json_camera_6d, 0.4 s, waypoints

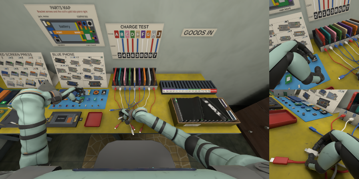R -104 209 655, -50 72 48, -48 -69 54, 3, tips 15 27 90, 15 48 91, 5 36 62. L -286 46 511, 57 48 66, 5 79 -61, 14, tips 14 -21 91, 14 -58 91, 6 -37 62. Base. Head 0 49. Camera 1442, 0 -62 -79
{"right": {"position": [-0.104, 0.209, 0.655], "rotation": [-0.720, -0.045, -0.693, -0.479, -0.690, 0.542], "gripper": 0.003, "thumb": [0.015, 0.027, 0.090], "index": [0.015, 0.048, 0.091], "middle": [0.005, 0.036, 0.062]}, "left": {"position": [-0.286, 0.046, 0.511], "rotation": [0.819, -0.382, -0.428, 0.046, 0.787, -0.615], "gripper": 0.014, "thumb": [0.014, -0.021, 0.091], "index": [0.014, -0.058, 0.091], "middle": [0.006, -0.037, 0.062]}, "base": [0.000, 0.000, 0.000], "head": [-0.003, 0.850]}

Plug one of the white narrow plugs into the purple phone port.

{"right": {"position": [-0.103, 0.207, 0.652], "rotation": [-0.720, -0.046, -0.693, -0.478, -0.690, 0.543], "gripper": 0.000, "thumb": [0.017, 0.045, 0.080], "index": [0.019, 0.033, 0.081], "middle": [0.005, 0.037, 0.058]}, "left": {"position": [-0.286, 0.046, 0.511], "rotation": [0.819, -0.382, -0.428, 0.046, 0.787, -0.615], "gripper": 0.015, "thumb": [0.014, -0.021, 0.091], "index": [0.014, -0.058, 0.091], "middle": [0.006, -0.037, 0.062]}, "base": [0.000, 0.000, 0.000], "head": [-0.002, 0.850]}
